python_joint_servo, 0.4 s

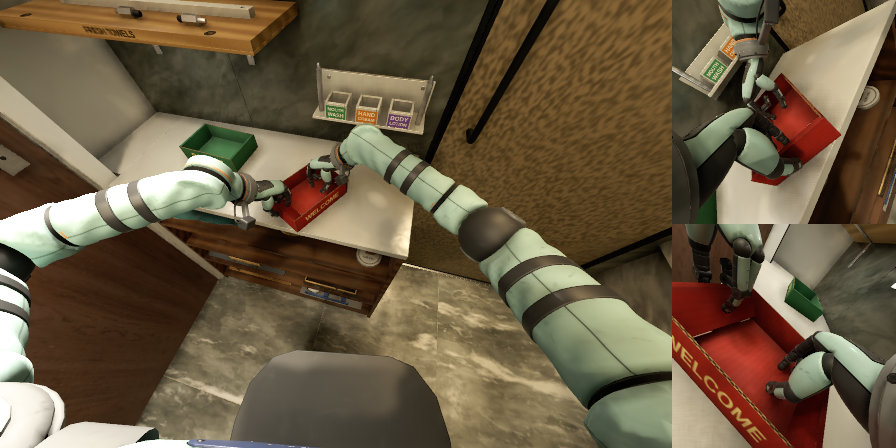R joints 74 16 -47 60 90 -66 5, 598 88 815, -10 16 -98, 51 85 8, 12, tips 13 22 104, 13 57 106, 5 37 63. L joints 55 68 -50 120 72 -62 47, 501 167 837, 5 -4 -100, -80 60 -6, 12, tips 13 -22 104, 12 -58 105, 5 -37 62. Torso joints 180. Base. Camera 176 6 1284, 54 4 -84, 6 -100 -1
right.servo_j([1.297, 0.273, -0.821, 1.040, 1.568, -1.144, 0.091])
right.gripper.move(0.012)
right.move_thumb(0.013, 0.022, 0.104)
right.move_index(0.013, 0.057, 0.106)
right.move_middle(0.005, 0.037, 0.063)
left.servo_j([0.956, 1.180, -0.878, 2.095, 1.252, -1.082, 0.826])
left.gripper.move(0.012)
left.move_thumb(0.013, -0.022, 0.104)
left.move_index(0.012, -0.058, 0.105)
left.move_middle(0.005, -0.037, 0.062)
torso.move(0.180)
base.move(0.000, 0.000, 0.000)

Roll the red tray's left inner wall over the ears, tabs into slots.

right.servo_j([1.284, 0.269, -0.821, 1.032, 1.564, -1.131, 0.073])
right.gripper.move(0.021)
right.move_thumb(0.012, 0.012, 0.106)
left.servo_j([1.101, 1.112, -0.980, 1.979, 1.475, -1.291, 0.835])
left.move_thumb(0.012, -0.022, 0.105)
left.move_index(0.012, -0.057, 0.106)
